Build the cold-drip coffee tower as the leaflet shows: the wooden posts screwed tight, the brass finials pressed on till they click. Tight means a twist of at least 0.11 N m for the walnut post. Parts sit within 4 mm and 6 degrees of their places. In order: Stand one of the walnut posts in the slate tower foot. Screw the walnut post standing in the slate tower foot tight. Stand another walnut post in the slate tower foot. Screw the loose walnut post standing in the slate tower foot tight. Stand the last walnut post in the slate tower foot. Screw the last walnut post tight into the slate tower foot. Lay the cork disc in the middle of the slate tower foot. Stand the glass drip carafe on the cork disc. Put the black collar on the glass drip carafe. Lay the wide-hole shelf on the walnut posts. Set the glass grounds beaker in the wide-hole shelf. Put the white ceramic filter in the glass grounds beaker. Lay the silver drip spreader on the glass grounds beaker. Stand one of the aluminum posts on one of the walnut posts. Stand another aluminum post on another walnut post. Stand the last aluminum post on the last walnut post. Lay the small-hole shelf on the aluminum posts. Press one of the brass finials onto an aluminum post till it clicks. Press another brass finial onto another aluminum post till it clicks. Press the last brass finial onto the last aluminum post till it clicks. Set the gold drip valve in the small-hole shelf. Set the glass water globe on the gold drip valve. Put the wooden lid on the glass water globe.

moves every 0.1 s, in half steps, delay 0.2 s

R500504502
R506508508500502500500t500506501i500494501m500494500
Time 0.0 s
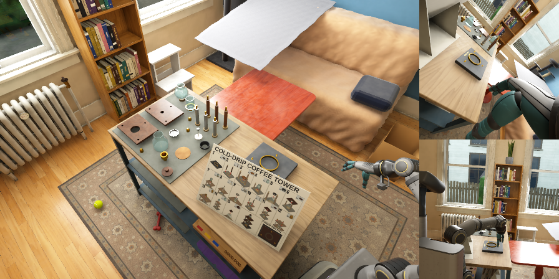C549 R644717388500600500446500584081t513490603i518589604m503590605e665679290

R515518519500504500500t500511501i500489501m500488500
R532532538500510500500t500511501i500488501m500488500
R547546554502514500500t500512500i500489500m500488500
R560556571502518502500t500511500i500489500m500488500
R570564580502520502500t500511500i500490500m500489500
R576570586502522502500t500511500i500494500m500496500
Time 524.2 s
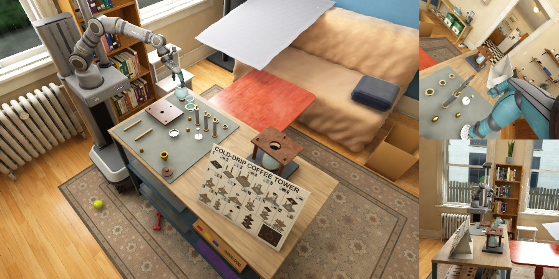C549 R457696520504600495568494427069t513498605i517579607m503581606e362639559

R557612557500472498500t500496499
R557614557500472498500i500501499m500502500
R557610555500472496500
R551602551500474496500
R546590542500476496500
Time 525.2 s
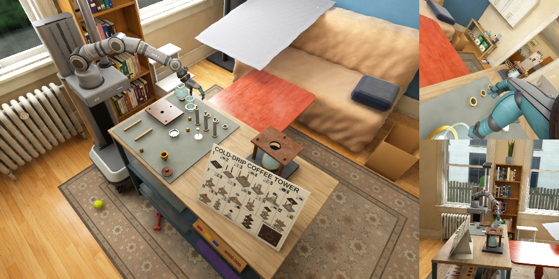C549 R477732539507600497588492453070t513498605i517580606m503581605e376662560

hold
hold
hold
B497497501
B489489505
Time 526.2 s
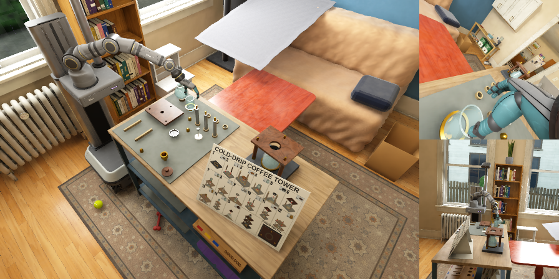C549 R465733544507600497590492456070t513498605i517580606m503581605e365662562

hold
hold
hold
hold
hold
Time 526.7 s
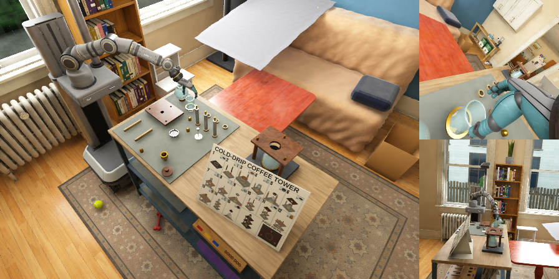C549 R465733545507600497590492457070t513498605i517580606m503581605e364662562

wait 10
R500500500
hold
hold
hold
hold
R498516500
R498528500
R498542500
R498546500500502500500
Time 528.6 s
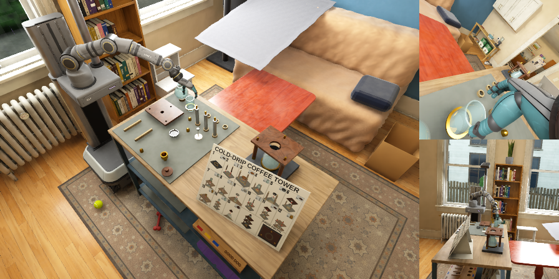C549 R465735545507600497590492457070t513498605i517580606m503581605e364663562

R498542500
R498534500
hold
hold
hold
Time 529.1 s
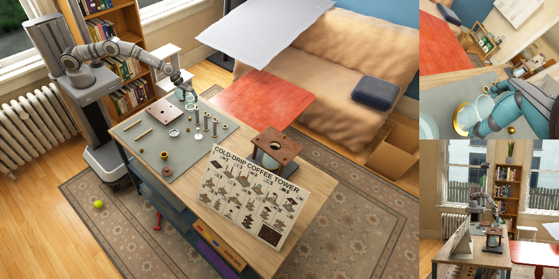C549 R465742545507600497589492456070t513498605i517580606m503581605e365667563

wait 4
Rt500504500i500497500m500495500
hold
Rt500504500
Rt500503500i501498500m500495500
Rt500503500m500495500
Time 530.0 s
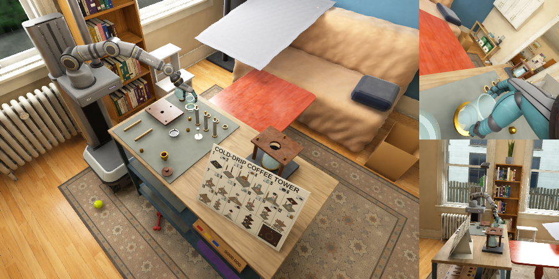C549 R465742545507600497589492456063t513501605i517578606m503577605e365668563

Rt500503500i500498500m500495500
Rt500504500i500498500m500495500
Rm500495500
Rt500503500i500498500m500495500
Rt500499500i500498500m500495500
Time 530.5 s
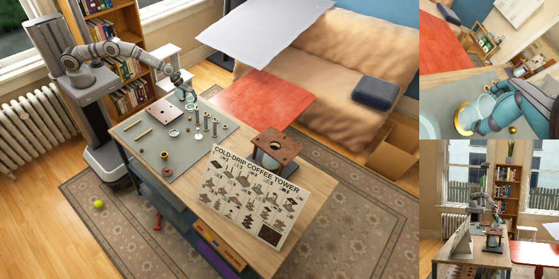C549 R465742545507600497589492456054t513506605i518575606m503570605e366668563

Ri500498500m500499500
Ri500498500
Rt500499500i500498500
Ri500497500
hold
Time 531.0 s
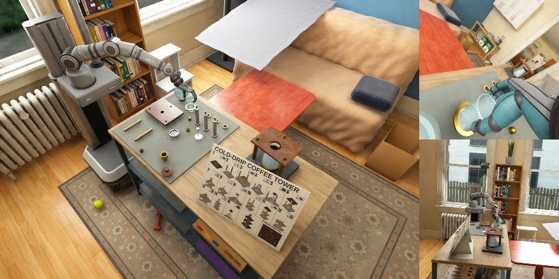C549 R465742545507600497589492456052t513505605i518571606m503568606e365668563

Ri500497500
Ri500497500
Ri500496500
Ri500495500
Ri500495500
Rt500501500i500498500m500499500
Rt500506500i500497499m500497499
Rt500511500i500494499m500496499
